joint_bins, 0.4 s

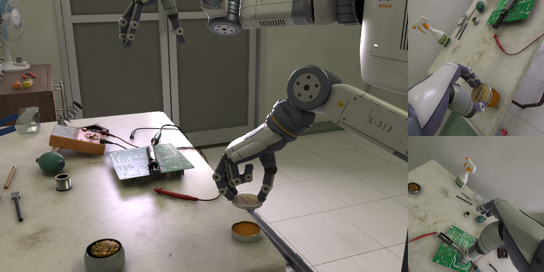R joints 81 45 -55 105 60 -97 49, 589 -209 1063, 0 0 -100, 100 0 0, 96, tips 15 -12 123, 21 106 124, 4 106 125, -13 107 122, -28 104 102. L joints 41 36 -53 117 38 -74 27, 501 72 814, 1 0 -100, -82 57 -1, 38, tips 15 -21 124, 24 -72 125, 6 -75 125, -10 -41 60, -21 -40 54. Torso joints 629. Camera 799 686 1147, -32 -89 -31, -94 34 -2

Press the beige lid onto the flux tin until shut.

128 128 128 128 128 128 128 255 128 128 128 128 128 128 128 128 128 128 128 128 128 128 128 124 128 127 124 126 135 126 92 128 128 128 128 128 128 128 128 128 128 128 128 128 128 129 128
